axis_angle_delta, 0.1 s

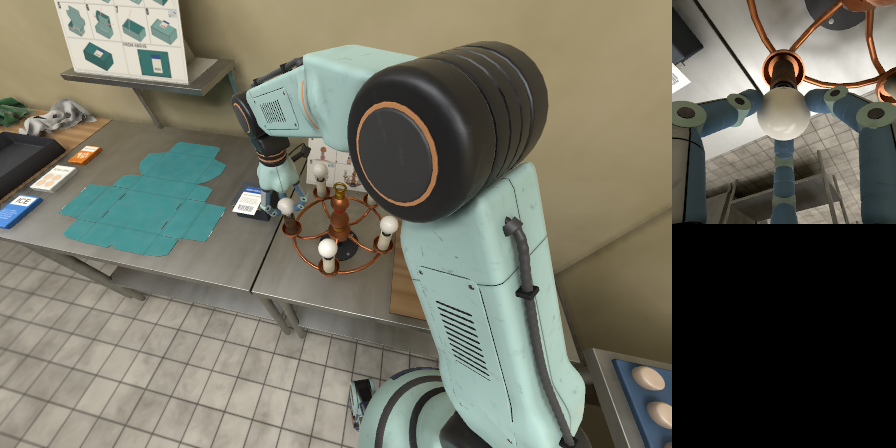R 461 305 1067, 0 0 -100, -96 -27 0, 38, tips 0 -28 146, 24 14 146, -23 13 146. Base. Head -4 54. Camera 43 205 1547, 59 -4 -81, -7 -100 0

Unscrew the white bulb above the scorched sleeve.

position: 0.1 0.0 -0.2; rotation: 0.00 0.00 1.00 3.5; gripper: 2.5; thumb: 0.0 -0.1 0.0; index: 0.1 0.0 0.0; middle: -0.1 0.0 0.0
base: 0.0 0.0 0.0
